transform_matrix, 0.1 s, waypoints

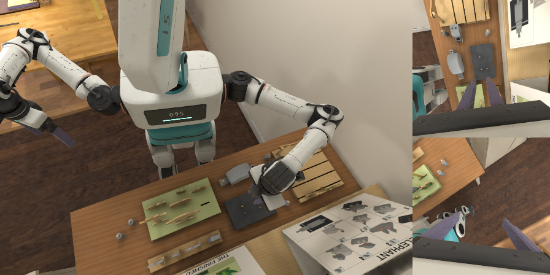R 130 -440 320, 0 0 -100, -48 -88 0, 128. L 426 238 237, 0 -1 -100, 98 22 0, 30. Base. Camera 543 21 1008, -44 9 -90, 16 99 3
right matrix: 0.877 -0.480 0.000 0.130 -0.480 -0.877 0.001 -0.440 0.000 -0.001 -1.000 0.320; gripper: 0.128
left matrix: -0.219 0.976 -0.002 0.426 0.976 0.219 -0.006 0.238 -0.006 -0.004 -1.000 0.237; gripper: 0.030
base: 0.000 0.000 0.000

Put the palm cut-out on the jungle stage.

right matrix: 0.877 -0.480 0.004 0.130 -0.480 -0.877 0.002 -0.440 0.002 -0.003 -1.000 0.320
left matrix: -0.211 0.977 0.001 0.425 0.977 0.211 -0.004 0.293 -0.004 0.000 -1.000 0.237
base: 0.000 0.000 0.001
